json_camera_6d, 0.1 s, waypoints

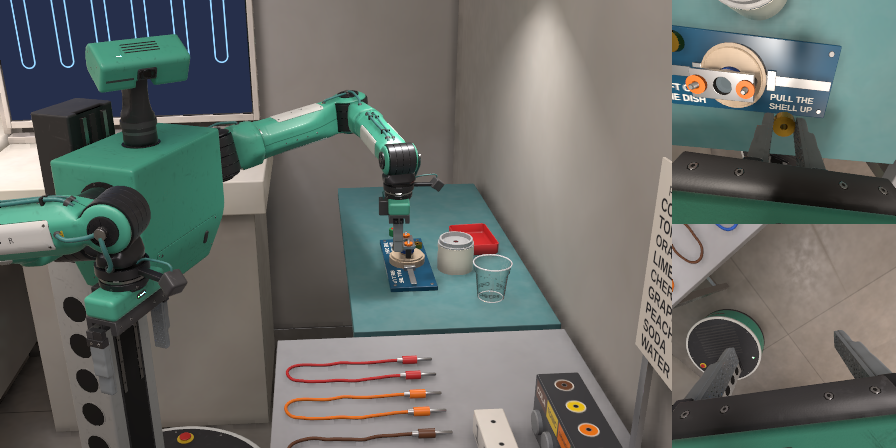R -273 187 1026, 2 92 38, -38 36 -85, 110. L 145 46 1765, 2 92 38, -3 38 -92, 24. Base. Camera 812, -2 -92 -38
{"right": {"position": [-0.273, 0.187, 1.026], "rotation": [0.924, 0.126, -0.360, -0.381, 0.362, -0.851], "gripper": 0.110}, "left": {"position": [0.145, 0.046, 1.765], "rotation": [0.999, -0.006, -0.039, -0.034, 0.383, -0.923], "gripper": 0.024}, "base": [0.000, 0.000, 0.000]}

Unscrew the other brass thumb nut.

{"right": {"position": [-0.272, 0.187, 1.026], "rotation": [0.924, 0.125, -0.361, -0.381, 0.362, -0.851], "gripper": 0.110}, "left": {"position": [0.141, 0.100, 1.778], "rotation": [0.902, 0.145, -0.407, -0.431, 0.354, -0.830], "gripper": 0.013}, "base": [0.000, 0.000, 0.001]}
